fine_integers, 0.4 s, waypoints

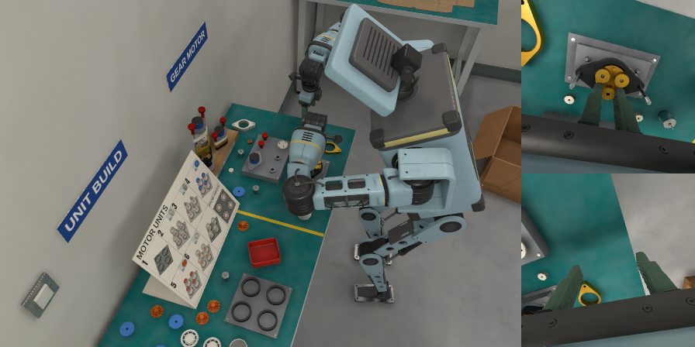R 392 -259 103, 0 -1 -100, -33 -95 1, 75. L 361 -18 70, 0 0 -100, 20 98 0, 17. Base. Camera 364 1060 1395, 11 -60 -79, -99 -13 -4
39202,-25863,10290,30922,-5182,15,7477,36109,-1785,7010,-3101,-31254,-3,1700,0,0,0

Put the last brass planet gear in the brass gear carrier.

39170,-25831,10274,30891,-5297,45,7477,36112,-1775,7022,-3241,-31245,11,3200,0,-37,2
